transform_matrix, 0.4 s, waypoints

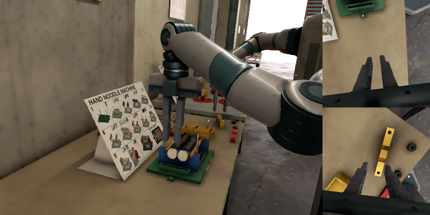R 358 -427 102, 2 0 -100, -99 -15 -2, 44. L 572 327 219, 0 0 -100, -97 26 0, 19. Base. Camera 540 984 483, 10 -96 -27, -99 -11 5
right matrix: 0.154 -0.988 0.016 0.358 -0.988 -0.154 -0.001 -0.427 0.004 -0.015 -1.000 0.102; gripper: 0.044
left matrix: -0.260 -0.966 0.000 0.572 -0.966 0.260 -0.005 0.327 0.004 -0.002 -1.000 0.219; gripper: 0.019
base: 0.000 0.000 0.000

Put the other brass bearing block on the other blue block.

right matrix: 0.062 -0.998 0.001 0.344 -0.998 -0.062 0.002 -0.461 -0.002 -0.001 -1.000 0.096
left matrix: -0.260 -0.966 -0.001 0.573 -0.966 0.260 -0.005 0.327 0.005 -0.001 -1.000 0.219
